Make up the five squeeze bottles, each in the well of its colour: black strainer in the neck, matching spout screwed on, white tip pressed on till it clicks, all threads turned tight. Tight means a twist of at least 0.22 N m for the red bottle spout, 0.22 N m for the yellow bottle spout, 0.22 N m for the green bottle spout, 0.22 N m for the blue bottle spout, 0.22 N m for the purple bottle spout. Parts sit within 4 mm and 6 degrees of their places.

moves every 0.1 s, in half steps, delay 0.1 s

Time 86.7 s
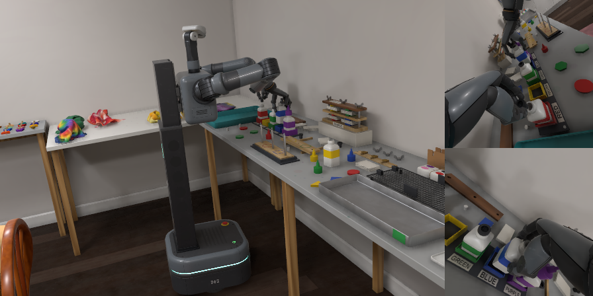C517 R569633848501600500594499533047t517513623i526577625m506577625r486542556e546563750 L548627911500600499444501583017t517471623i525437624m506438624r487458557e448582939

hold
hold
R503506501 L496504495
R505512502501498502500 L494510492
R503518501 L495516493
R502522499 L498522496
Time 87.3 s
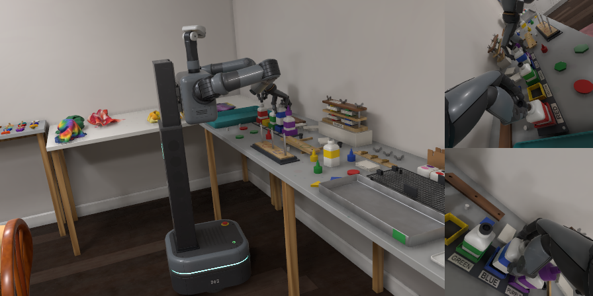C517 R570635848501600500594499534047t517513623i526577625m506577625r486542556e546564751 L547628910500600499444501583017t517471623i525437624m506438624r487458557e448582939

R500532500e503510507 L500524500
R500538500 L500522500
R500534500 L500518500
R499526498 L500514500t501490498r500499499
R499514498 L500508500
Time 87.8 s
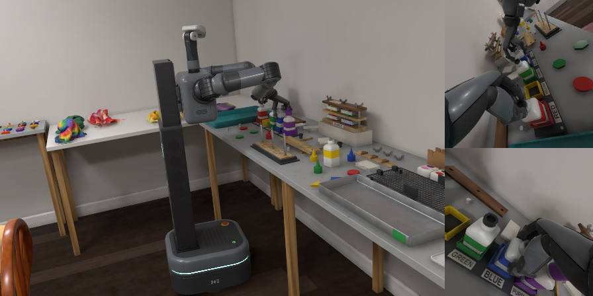C517 R570643848500600500594500534047t517513623i526577625m506577625r486542556e547568752 L547633909500600499444501583017t517471623i525437624m506438624r487458557e447584939

hold
L498502501501500502500
hold
hold
R500498500t501508499i500496499m500496499 Lt501493498i500503499m500503500
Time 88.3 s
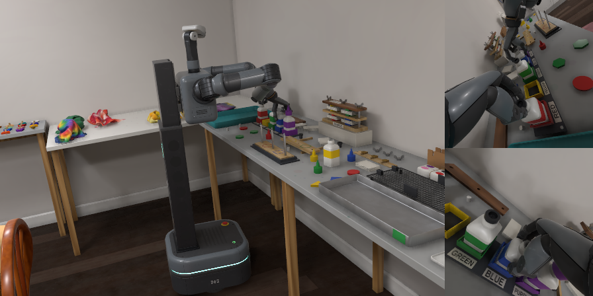C517 R570645848501600500594499534047t517513623i526577625m506577625r486542556e547569752 L547634909500600499444501583017t517471624i525437624m506439624r486457556e448584939

Rt500503500i500499500m500499500 Lt500497500i500501500m500501500
Rt500499500i500501500m500501500 Lt500501500i500499500m500499500
Rt500499500i500501500m500501500 Lt500501500i500499500m500498500
R502486499t500498500i500502500m500502500 L500494500t500501500i500498500m500498500
R504468494500502500500t500498500i500502500m500502500 L501484497500498500500t500499500i500501500m500500501
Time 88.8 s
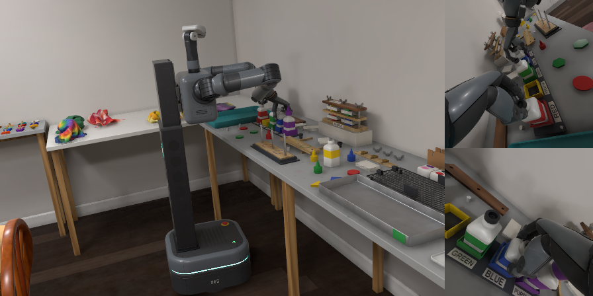C517 R570644848501600500594499534051t517512623i526579625m506579625r486542556e547569752 L547634909500600499444501583020t517474624i525436625m506438624r486457556e448584939

R508442483500506500500t500494500i501507500m500506500r500499502 L506474489500494500500t500502500i500497500m500497500
R513422475500508500500t500504500i500497500m500497500r500498510e486454473 L512470477500488500500t500507500i501491500m500491500r500501503
R521420463498512501500t500511500i499493500m500495500 L525472461502478499500t500511499i501487500m500487500r500502506
R526428454498514501500t500513500i499489500m500489500 L534478444500468500500t500508499i501490500r500502508
R535432439500518500500t500510500i499495500m500495500 L543488423500456500500r500502506
